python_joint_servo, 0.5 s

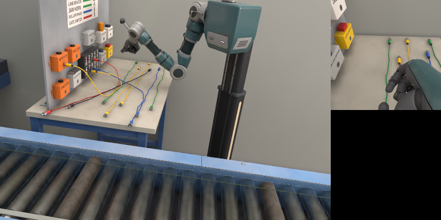R joints 4 13 35 124 -38 -113 103, 301 -526 1020, 36 -44 -83, -84 -54 -8, 8, tips 18 30 106, 18 64 108, 6 43 75, -10 40 66, -21 39 59. Torso joints 804. Base. Camera 1139 989 1486, -56 -71 -43, -81 58 9
arm.servo_j([0.066, 0.221, 0.612, 2.156, -0.662, -1.976, 1.805])
arm.gripper.move(0.008)
arm.move_thumb(0.018, 0.030, 0.106)
arm.move_index(0.018, 0.064, 0.108)
arm.move_middle(0.006, 0.043, 0.075)
arm.move_ring(-0.010, 0.040, 0.066)
arm.move_little(-0.021, 0.039, 0.059)
torso.move(0.804)
base.move(0.000, 0.000, 0.000)

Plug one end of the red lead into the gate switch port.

arm.servo_j([0.339, 0.244, 0.591, 1.825, -0.606, -1.806, 1.634])
arm.gripper.move(0.009)
arm.move_thumb(0.018, 0.030, 0.107)
arm.move_ring(-0.010, 0.040, 0.065)
